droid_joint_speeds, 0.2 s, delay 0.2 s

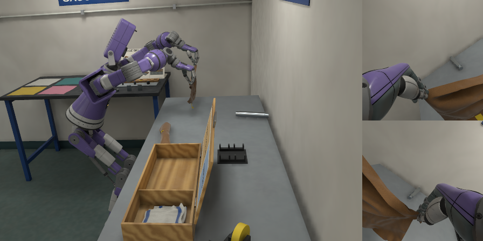R joints 146 35 -96 99 -112 75 -111, 612 -86 1101, 18 0 -98, 98 0 18, 0, tips 15 40 125, 23 51 126, 5 49 126, -13 47 122. L joints 149 44 -91 94 74 -77 52, 619 170 1162, 19 0 -98, -98 0 -19, 0, tips 16 -44 125, 22 -50 126, 7 -47 126, -13 -47 122. Torso joints 365. Base. Camera 795 -2041 1628, -12 92 -37, 99 11 -6

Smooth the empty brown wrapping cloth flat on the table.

[-0.22, -0.23, -0.08, -0.54, -0.31, -0.38, -0.10, 1.00, 0.000, 0.000, 0.000, 0.000, 0.000, 0.000, 0.000, 0.000, 0.000, 0.000, 0.000, 0.000, -0.17, -0.23, -0.06, -0.49, -0.21, 0.40, -0.14, 1.00, 0.000, 0.000, 0.000, 0.000, 0.000, 0.000, 0.000, 0.000, 0.000, 0.000, 0.000, 0.000, 0.002, 0.000, 0.000, 0.00]
